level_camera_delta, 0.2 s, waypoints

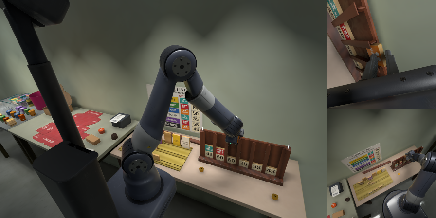R 298 551 702, 34 70 63, 32 -71 62, 20. Base. Camera 764, -5 46 89, 99 11 0

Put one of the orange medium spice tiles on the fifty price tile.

R499501503518495492499 B500500500
